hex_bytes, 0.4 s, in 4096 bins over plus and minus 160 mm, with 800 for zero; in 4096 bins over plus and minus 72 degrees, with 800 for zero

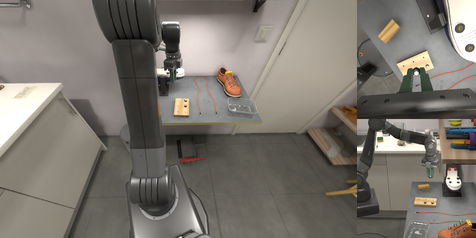R -28 415 653, 0 100 0, 38 0 93, 15. Camera 608, 0 75 66, 100 0 0

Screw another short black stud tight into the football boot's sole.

9B3A467807FC7FE637FFD
